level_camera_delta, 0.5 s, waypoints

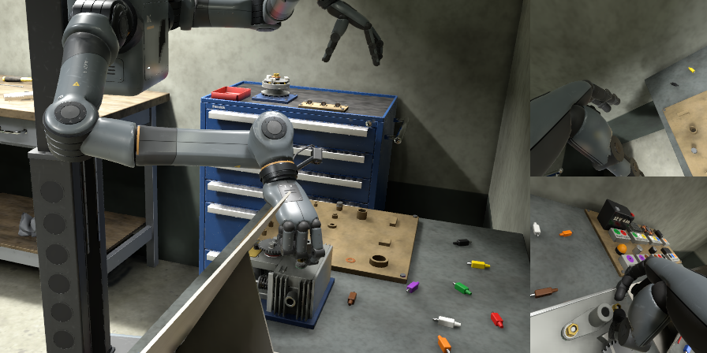R 78 440 873, 4 100 -3, 34 -4 -94, 3, tips 17 32 107, 25 59 109, 6 44 66, -13 41 59. L 213 161 1392, 0 100 0, -100 0 9, 96, tips 17 13 122, 29 -106 123, 6 -107 125, -18 -107 121. Base. Camera 522, 1 32 95, 100 -4 0

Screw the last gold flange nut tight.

R502498500500386499500t500501500i500501500m500500507r500499506 L498499500500500500500 B500500500
